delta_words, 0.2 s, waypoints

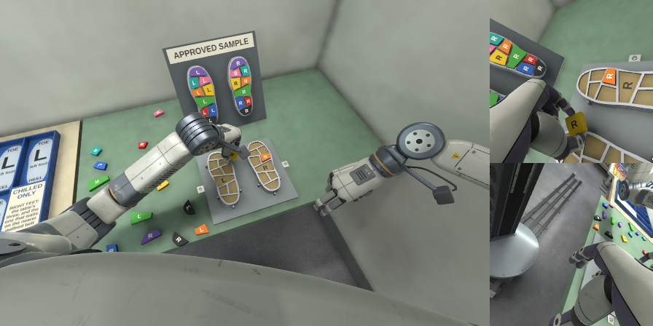R 239 519 209, -1 100 0, -94 -1 -33, 86, tips 15 -4 124, 24 98 126, 6 98 126, -10 40 66, -22 39 60. L -39 550 386, 1 100 0, -45 0 -89, 17, tips 15 -25 124, 15 -69 125, 7 -45 62, -10 -43 56, -22 -42 51. Base. Head 10 57. Camera 626, 0 84 54, 100 0 0

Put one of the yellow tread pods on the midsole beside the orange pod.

R right 0 open 1t500500500i500500500m500501500r500500500l500500500 L right 33 down 2 away 1 ccw 20 tipleft 1 close 15t501490498i501511498m500500500r500500500l501501501 B500500500
